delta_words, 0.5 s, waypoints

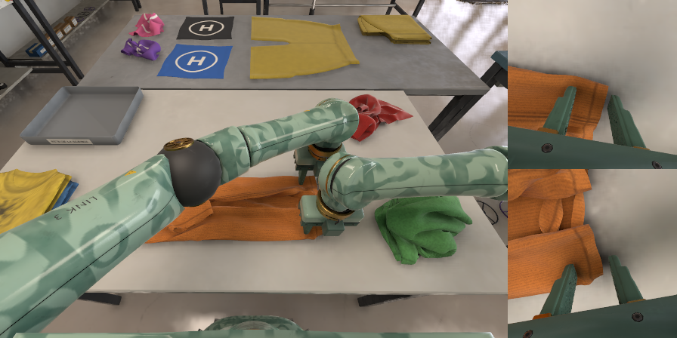R 148 495 188, 0 100 1, 100 0 0, 41. L 153 495 325, 0 100 0, 100 0 2, 41. Base. Head 0 54. Camera 515, 0 81 59, 100 0 0

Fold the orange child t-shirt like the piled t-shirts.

R down 4 tipaway 0 L down 4 tipaway 0 B500500500 E500498
